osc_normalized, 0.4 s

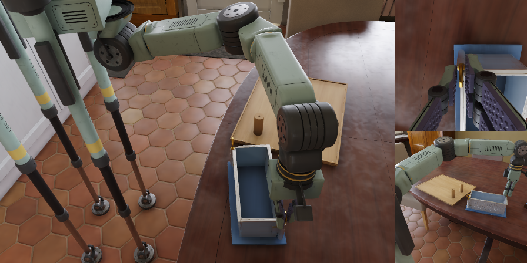R 585 -499 866, 1 0 -100, -100 9 -1, 10. Base. Camera 428 -818 1431, 0 72 -69, 100 -7 -7

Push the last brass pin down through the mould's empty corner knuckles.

[0.000, 0.000, 0.000, 0.000, 0.000, 0.000, 0.53, 0.000, 0.000, 0.000]
